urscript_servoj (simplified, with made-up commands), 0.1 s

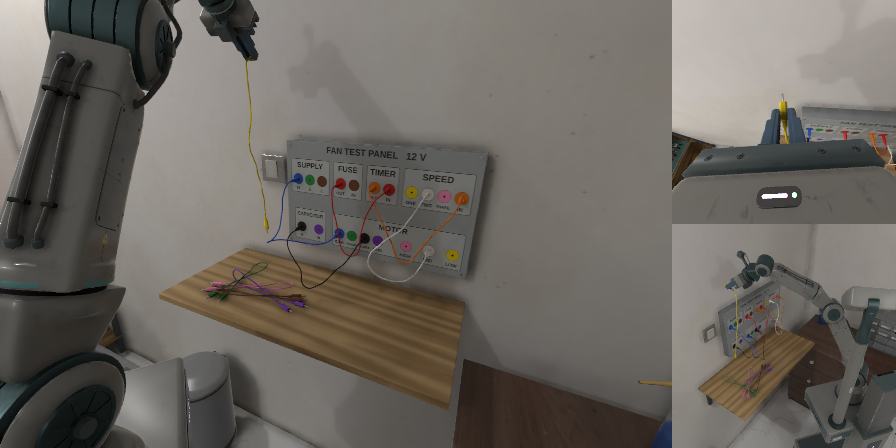R joints -48 23 29 43 -31 65 22, 401 556 620, 54 61 -58, 74 -67 -1, 10. Torso joints 555. Base. Camera 212 -313 487, 42 84 -34, 90 -44 2
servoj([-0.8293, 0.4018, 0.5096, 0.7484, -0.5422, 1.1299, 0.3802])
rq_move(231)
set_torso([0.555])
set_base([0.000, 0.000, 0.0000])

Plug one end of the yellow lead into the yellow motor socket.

rq_move(255)
